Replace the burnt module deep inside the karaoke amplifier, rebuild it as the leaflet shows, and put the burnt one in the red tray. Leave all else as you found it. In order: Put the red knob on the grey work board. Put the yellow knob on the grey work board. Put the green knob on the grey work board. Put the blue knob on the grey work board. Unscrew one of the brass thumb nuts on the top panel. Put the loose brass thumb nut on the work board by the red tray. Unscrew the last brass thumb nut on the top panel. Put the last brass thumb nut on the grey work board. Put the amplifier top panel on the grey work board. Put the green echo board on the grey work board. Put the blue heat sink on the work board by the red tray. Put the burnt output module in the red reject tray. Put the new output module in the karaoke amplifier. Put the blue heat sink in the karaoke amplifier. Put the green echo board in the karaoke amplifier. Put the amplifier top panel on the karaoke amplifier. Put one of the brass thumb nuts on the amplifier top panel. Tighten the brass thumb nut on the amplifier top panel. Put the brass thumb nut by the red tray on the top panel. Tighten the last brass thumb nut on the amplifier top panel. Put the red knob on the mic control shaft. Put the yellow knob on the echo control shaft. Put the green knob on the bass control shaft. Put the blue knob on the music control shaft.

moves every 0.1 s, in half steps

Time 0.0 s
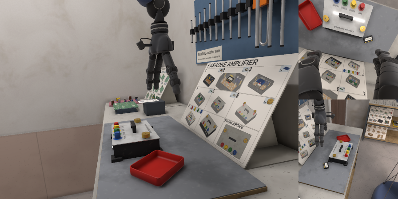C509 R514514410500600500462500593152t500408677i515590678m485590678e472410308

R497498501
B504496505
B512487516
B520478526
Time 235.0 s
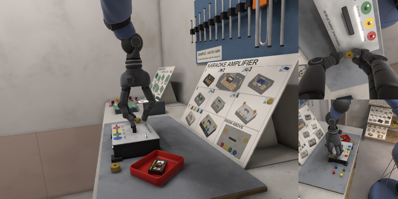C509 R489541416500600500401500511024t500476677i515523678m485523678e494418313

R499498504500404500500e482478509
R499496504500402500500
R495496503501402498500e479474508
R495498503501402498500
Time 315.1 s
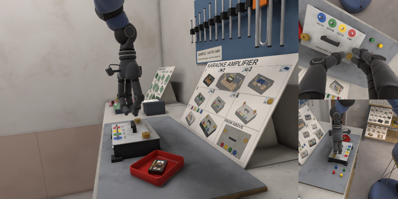C509 R484533414500600500438500579017t500480677i515519678m485519678e491413309

R478504571503416499500e478490571
R477508572503418499500e476490570
R475516574502420501500e476496576
R476524574502422501500
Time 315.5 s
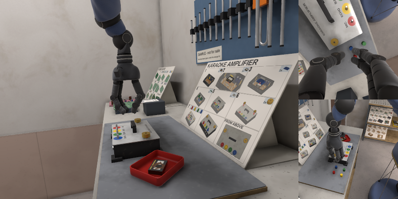C509 R479536430499600500403499526017t500480677i515519678m485519678e485410326

R480532563503432499500
R484540543503448499500
R490538524503464499500
R494528511503478499500
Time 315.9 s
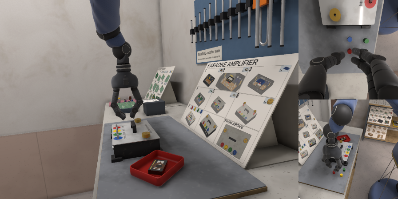C509 R476544440500600500401500485017t500480677i515519678m485519678e482413338

R497518503502488501500
R497510501500496500500e500504506
hold
R496498501
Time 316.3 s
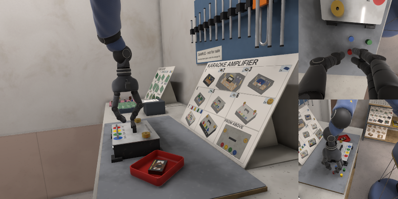C509 R476547441499600500402500479017t500480677i515519678m485519678e482413340

hold
hold
hold
R498504499
R498510499
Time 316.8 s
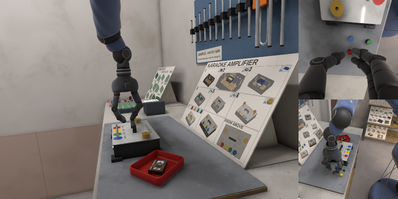C509 R476548441500600500402500479017t500480677i515519678m485519678e482414340

R498516499
R496518499t500505500i500496500m500495500
R496516499t500506500i500495500m500494500
R497512501t500506500i500495500m500494500
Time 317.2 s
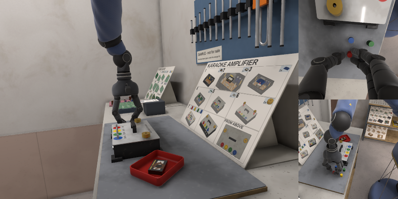C509 R476552440500600500402500479010t500484677i515516678m485516678e484416341

R497506501t500506500i500495500m500494500
Rt500501500i500495500m500499500
Ri500495500
Rt500504498i500498499m500496498
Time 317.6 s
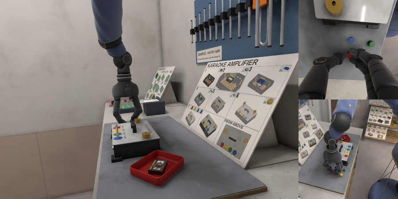C509 R476553440500600500402500479005t500486678i515512679m485513679e484417341

Rt500510496i500496498m500492497
Rt500513495i500494497m500490497
R498496499i500493497
R498488499t500510496
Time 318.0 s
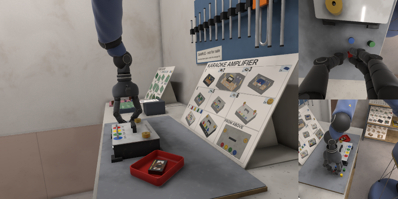C509 R476553440500600500402500479001t500488676i515512678m485512678e484417341

R496476499
R495462494
R496450486
R494442467e488466458
